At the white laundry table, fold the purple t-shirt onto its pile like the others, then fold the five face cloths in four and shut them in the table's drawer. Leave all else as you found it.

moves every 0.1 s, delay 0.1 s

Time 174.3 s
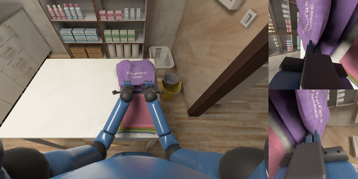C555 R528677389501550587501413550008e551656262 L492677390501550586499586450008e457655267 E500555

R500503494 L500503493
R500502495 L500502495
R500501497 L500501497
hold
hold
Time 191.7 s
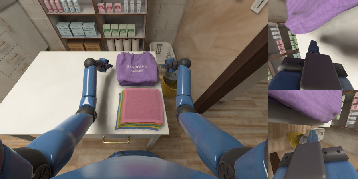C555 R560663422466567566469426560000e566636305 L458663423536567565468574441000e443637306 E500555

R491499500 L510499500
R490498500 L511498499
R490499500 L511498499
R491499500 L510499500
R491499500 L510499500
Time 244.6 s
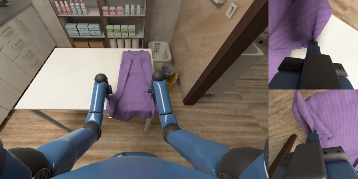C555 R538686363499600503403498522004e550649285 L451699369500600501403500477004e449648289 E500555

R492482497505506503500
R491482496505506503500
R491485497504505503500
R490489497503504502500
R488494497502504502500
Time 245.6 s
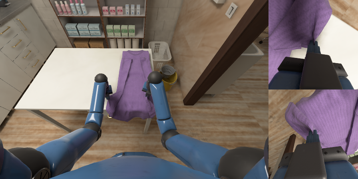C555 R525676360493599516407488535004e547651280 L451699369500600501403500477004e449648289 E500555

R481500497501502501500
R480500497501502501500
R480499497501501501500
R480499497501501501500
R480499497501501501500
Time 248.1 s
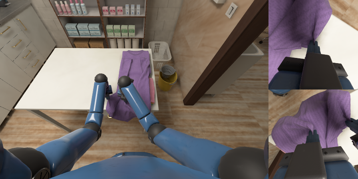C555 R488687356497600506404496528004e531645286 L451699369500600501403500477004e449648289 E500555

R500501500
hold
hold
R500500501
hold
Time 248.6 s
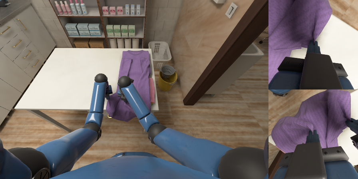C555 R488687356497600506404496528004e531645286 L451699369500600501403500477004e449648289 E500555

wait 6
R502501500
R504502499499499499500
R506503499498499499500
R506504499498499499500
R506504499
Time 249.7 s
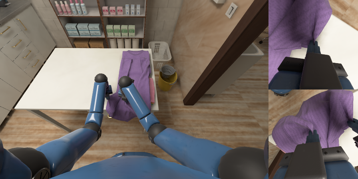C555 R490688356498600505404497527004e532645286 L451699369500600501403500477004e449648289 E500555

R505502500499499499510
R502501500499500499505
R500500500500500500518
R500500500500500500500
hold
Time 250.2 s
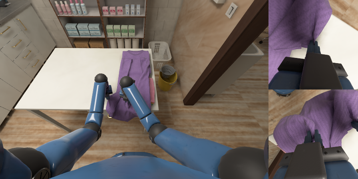C555 R491689356499600503403498526014e532646286 L451699369500600501403500477004e449648289 E500555

hold
R500500501500500500508
hold
hold
R500499500
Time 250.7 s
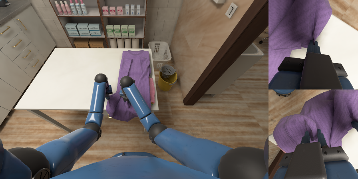C555 R492689356499600503404498526030e532645286 L451699369500600501403500477004e449648289 E500555

R500498500
R500496500501501501500
R500492500502501501500
R500487500504502502500
R500484501505504503500
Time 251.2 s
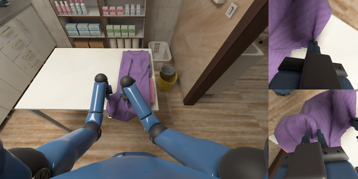C555 R492685356497600507404495528030e533646285 L451699369500600501403500477004e449648289 E500555

R501483501506504503500
R501482501506504503500
R501483501506504504500
R501486501505504503500
R505490501504504503500
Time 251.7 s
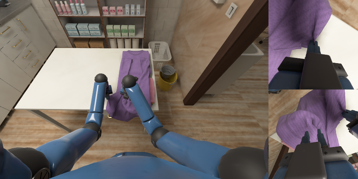C555 R492676356492598518407486534030e535648282 L451699369500600501403500477004e449648289 E500555

R511492503504503503503
R520494505504503502500
R527494506504503502505
R535494507504503502500
R541494508504503501504
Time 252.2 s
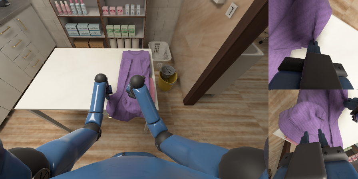C555 R505672358489596526410479539035e541651278 L451699369500600501403500477004e449648289 E500555

R545494509504504501500
R549495509504504501503
R551495509504503501500
R552495510503503501503
R551496509503503500500
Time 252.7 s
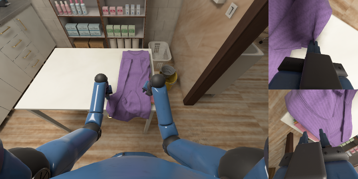C555 R532669363488593534413474542045e550653275 L451699369500600501403500477004e449648289 E500555

R550496509503503500503
R547497509503503500500
R542497508503502500500
R536497507502502500500
R530498506502502500500
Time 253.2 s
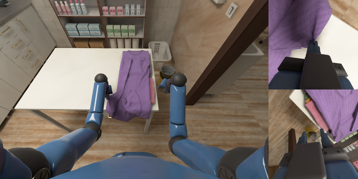C555 R556667367489591539415471545048e557653275 L451699369500600501403500477004e449648289 E500555

R521499504
R513500502501501499503
R506499501
hold
hold
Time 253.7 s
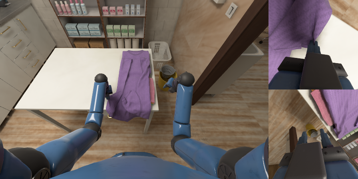C555 R563667368491591541416471546051e559653275 L451699369500600501403500477004e449648289 E500555

hold
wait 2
L501498499
L502493499501499500500
L503486500502498499500
R500500500 L505480499503498498500
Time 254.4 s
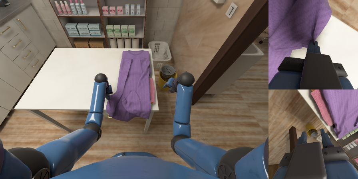C555 R563667368491591541416471546051e559653275 L452697369500600502403500476004e449648288 E500555

L507476498503498498500
L508474498504497498500
L509474498504497498500
L509476498504497497500
L510480499503497497500
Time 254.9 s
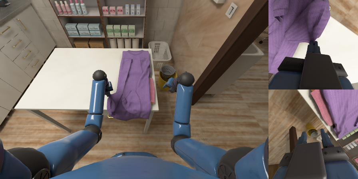C555 R563667368491591541416471546051e559653275 L456683368504599509404506472004e450649286 E500555

L511484499503497498500
L512488498503498499500
L513492497502498498500
L515493497502498498500
L517493496503498498500
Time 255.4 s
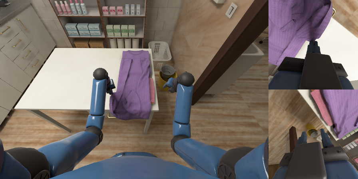C555 R563667368491591541416471546051e559653275 L462676367507599515406512467004e451650285 E500555

L520494495503498498500
L522494495502498498500
L524494495502499498500
L524495495502499498500
L524496495502498498500
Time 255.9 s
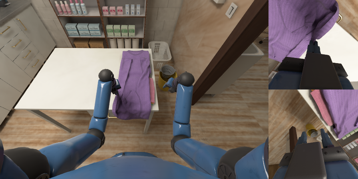C555 R563667368491591541416471546051e559653275 L474673364510598520408516465004e455651282 E500555

L525496495502498498500
L526496494502499499500
L526496494502499499500
L525497495502499498500
L524498496
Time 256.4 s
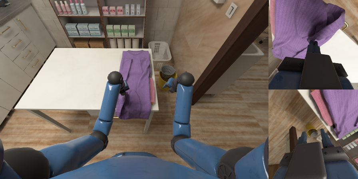C555 R563667368491591541416471546051e559653275 L488671361511596524409520463004e459651280 E500555

L522498496501499499500
L522499496
L522502496499500500500
L521504496498501501500
L522508496497501502500
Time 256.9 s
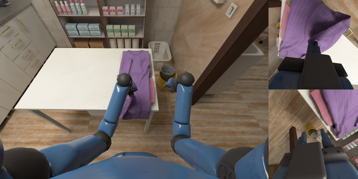C555 R563667368491591541416471546051e559653275 L500671359512596524409520463004e463650280 E500555

L524512496496502502500
L524514496496502502500
L523516496495503503500
L521517496494503503500
L520516497494503503500
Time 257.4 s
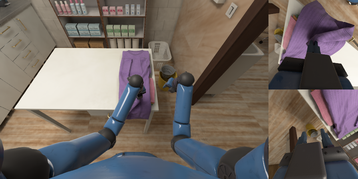C555 R563667368491591541416471546051e559653275 L513679356507599515407512466004e470648284 E500555

L517514498495502503500
L514512498496502502500
L510509498497502501500
L506506498498501501500
L503503499
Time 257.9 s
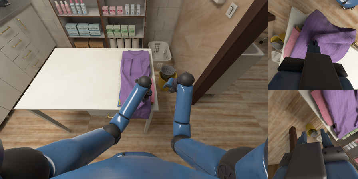C555 R563667368491591541416471546051e559653275 L521686355503600507405505469004e475645287 E500555

hold
hold
hold
L498500500
L495501500499501500500
L493503500499502501500
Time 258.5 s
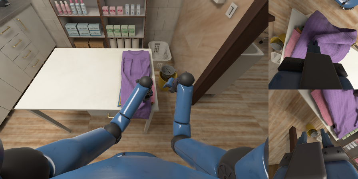C555 R563667368491591541416471546051e559653275 L521686355503600506405505469004e474645287 E500555

L492504499499502501500
L492503499
L494502500500501500510
L497500500500501500505
L499500500
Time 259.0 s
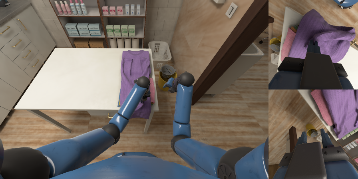C555 R563667368491591541416471546051e559653275 L517688355502600505404504472004e473645286 E500555

hold
L500500500500500500508
hold
L500499500
hold
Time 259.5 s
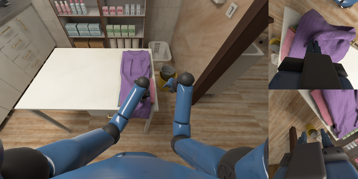C555 R563667368491591541416471546051e559653275 L517688355502600505404504472008e473645286 E500555

hold
hold
L500500500500500500508
hold
hold
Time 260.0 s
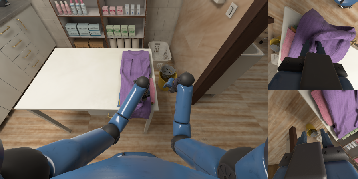C555 R563667368491591541416471546051e559653275 L517688355502600505404504472030e473645287 E500555

L500499500
L500498500
L500495500501500500500
L500492500502499499500
L499487499503498498500
L499483500504498498500
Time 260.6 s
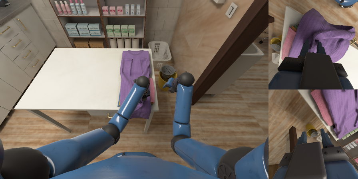C555 R563667368491591541416471546051e559653275 L517685355504600507404506471030e472646286 E500555

L499482500505497497500
L500482500506497497500
L499484501506497497500
L499487501505498497500
L495491501504498498500
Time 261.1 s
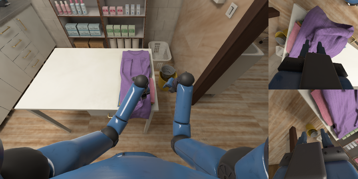C555 R563667368491591541416471546051e559653275 L517676356509598518407514467030e470648283 E500555

L491493502503498498503
L485493504503498498500
L479494505504498498504
L472495506504497498500
L468494507503497498504
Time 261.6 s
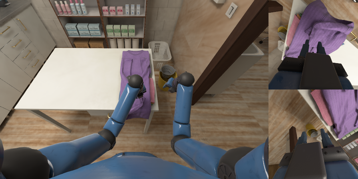C555 R563667368491591541416471546051e559653275 L509672358512596525409520465034e465650280 E500555

L463494507503498499500
L460495508504498499503
L458496508504497499500
L457496509504497499503
L456496509503498500500
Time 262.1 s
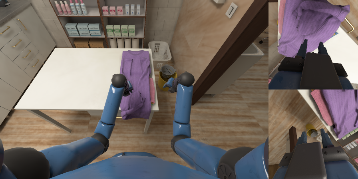C555 R563667368491591541416471546051e559653275 L487669362513594532411526462044e456653277 E500555

L456496509503498500500
L457496508503498500500
L459497507503498500505
L463497507503498500500
L467498507502498500500
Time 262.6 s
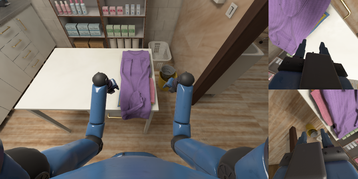C555 R563667368491591541416471546051e559653275 L464668367513592538413529460048e450653276 E500555

L472498506502498501500
L476498505
L483498503501499500500
L490499502
L496500500
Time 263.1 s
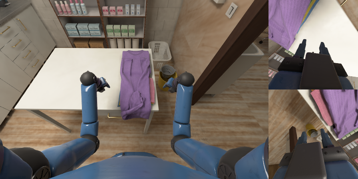C555 R563667368491591541416471546051e559653275 L451667370512591540414530459048e447653277 E500555

hold
hold
L500499500
hold
B503500500
L500500500 B508500500
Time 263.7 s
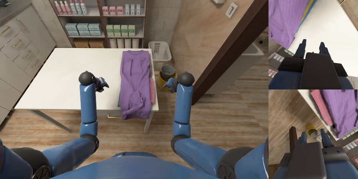C555 R563667368491591541416471546051e559653275 L450666370512591541414530459048e446653278 E500555

B514500499
B519500499
B524500499
B528500499
B531500499
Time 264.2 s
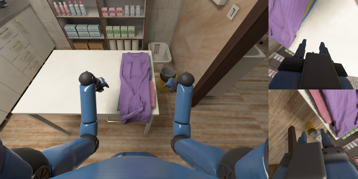C555 R563667368491591541416471546051e559653275 L450667370512591541414530459048e446653277 E500555

B533500499
B534500499
B535500498
B534500498
B533499499
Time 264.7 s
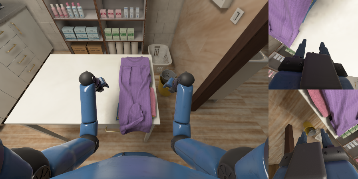C555 R563667368491591541416471546051e559653275 L450667370512591540414530458048e446653277 E500555

B531499499
B528500499
B524501499
B519500499
B514500499
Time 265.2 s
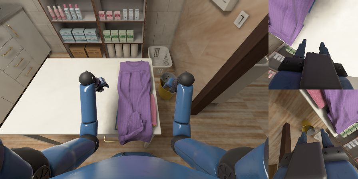C555 R563667368491591541416471546051e559653274 L450667370512591540414530458048e446653277 E500555

B509500500
hold
hold
hold
R498499501501500500500 L501499501501500500500
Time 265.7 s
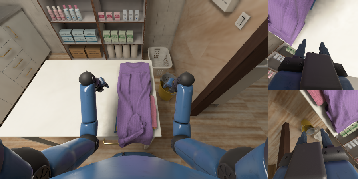C555 R563667368491591541416471546051e559653275 L450667370512591541414530459048e446653277 E500555

R497500506501499500500 L503500506501501500503
R495502511502498499500 L505502511502501501500
R492502515503497498500 L507502515503502502504
R489501518503497498500 L509501518503503502500
R487500522504497497503 L510501521504503503505
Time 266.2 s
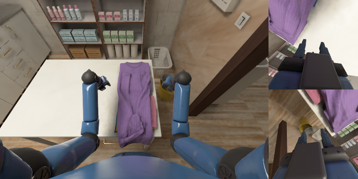C555 R559668374491589544414471541051e558652278 L454667377511589544412529463052e447652280 E500555

R485501525505496497500 L511502525505504504500
R484502528505495496504 L513502528505504504500
R483503530505495495500 L514502529505504504500
R482503531505496495500 L515503530505504504500
R482503531505496495500 L515503531505504505500
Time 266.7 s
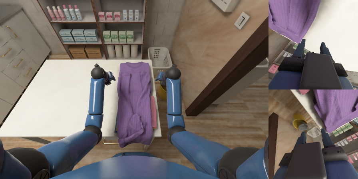C555 R550669390494586551408475531055e555649286 L461669392508586551408525472054e451648288 E500555

R482503532506495495503 L515503531506504505504
R482503532506495495500 L514503531506504505500
R483503531505496495500 L514504530505504505505
R484504529504497495500 L513504529504503506500
R485504527504497495500 L512504527504503505506
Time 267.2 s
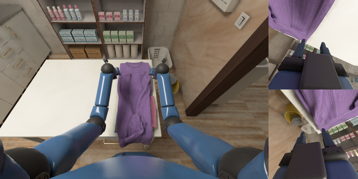C555 R541671408498581558404482522058e550643296 L469671409503581558404518481059e455642298 E500555

R487504525503497496500 L510504524503503504500
R488504522503498497503 L509505521503502503500
R491504518502499498500 L508504517502501502500
R493505514501499499500 L506505513501501502500
R496506511501499499500 L504506510501500501500
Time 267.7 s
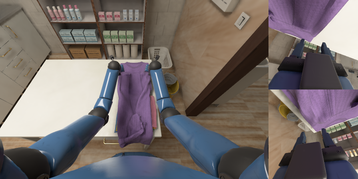C555 R535674419500579561403487518061e547636305 L474674420501579561402513485060e459636306 E500555

R497508508 L503508508
R497509507 L502509507
R498511508 L502511507
R498512507 L502512506
R498511506 L502512505
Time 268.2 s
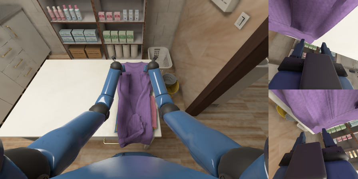C555 R534680424501579562402487517061e546633309 L475680424501579562402513484060e460633309 E500555

R499511503 L501510503
R500509502 L500509501
R500507501 L500507501
R500505500 L500506501
R500505500 L500505500
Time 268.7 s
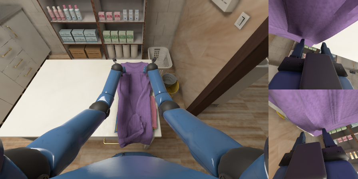C555 R534685425501579562402487517061e546631310 L476685425501579562402513484060e460631311 E500555

R500505501 L500504500
R500504500 L500503500
R500502499 L500502500
R500501499 L500501500
hold
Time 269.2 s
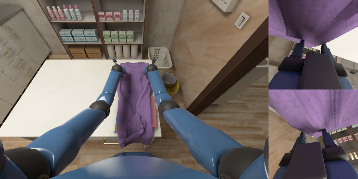C555 R534687425501579562402487517061e546631311 L476687426501579562402513484060e460631311 E500555

hold
hold
R500500500500500500489 L500500500500500500490
hold
hold
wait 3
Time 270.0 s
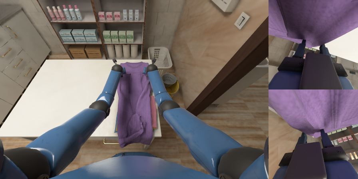C555 R534687425501579562402487517050e545631311 L476687426501579562402513484050e460631311 E500555

R500500500500500500490 L500499499500500500490
hold
L500500500
hold
hold
R500500500500500500490 L500500500500500500490
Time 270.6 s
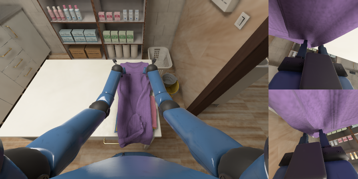C555 R534687425501579562402487517040e546631311 L476687426501579562402513484040e460631311 E500555

hold
hold
hold
R500500499500500500490 L500500500500500500490
hold
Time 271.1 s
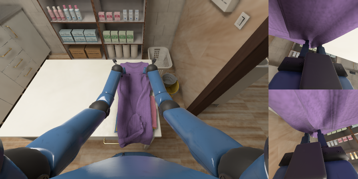C555 R534687425500579562402487517020e546631311 L476687426501579562402513484020e460631311 E500555

R500500500
hold
hold
R500500500500500500490 L500500499500500500490
hold
L500501500500500500497
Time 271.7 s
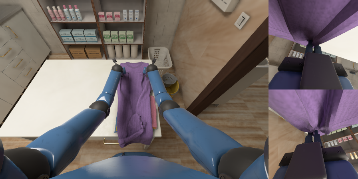C555 R534687426500578562402487517010e546631311 L476687425501579562402513484011e460631311 E500555

hold
L500501500500500500503
R500500500500500500495 L500501500500500500495
R500500500500500500495
hold
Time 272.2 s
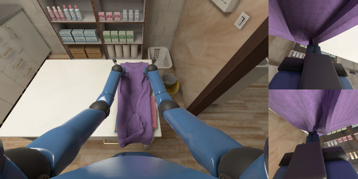C555 R534687426500578562402487517004e546631311 L476687426501578562402513484007e460631311 E500555

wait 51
R500501500
hold
hold
R500498499 L500498500
R500494498 L500495499
R500489498501500500500 L500490498501500500500
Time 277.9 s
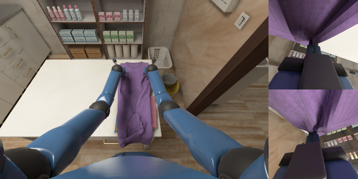C555 R534686425500578562402487517004e546632310 L476686425501578562402513484006e460632311 E500555

R500485497502500500500 L500485496502500500500
R500481495503500500500 L500481495503500500500
R500479493503500500500 L500479494503500500500
R500479494503500500500 L500479494503500500500
R500479494503500500500 L500479494503500501500
